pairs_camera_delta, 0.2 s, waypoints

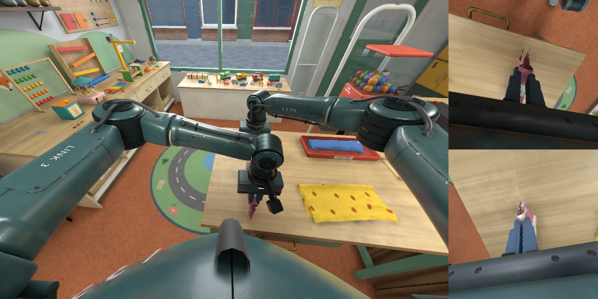R 111 -3 622, 0 72 70, 100 4 -5, 2. L 92 156 460, 0 72 69, -100 -4 5, 9. Base. Head 2 44. Camera 1370, 0 -72 -69

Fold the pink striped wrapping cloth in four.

R: position x=-4 y=-4 z=-4 rotation rx=+0.2 ry=+0.0 rz=+0.0 grip=-1 | L: position x=-4 y=-3 z=-5 rotation rx=-0.2 ry=+0.0 rz=+0.0 grip=-5 | base forward=+0 left=+0 turn_left=+0.0 | head pan=-0.1 tilt=+0.0
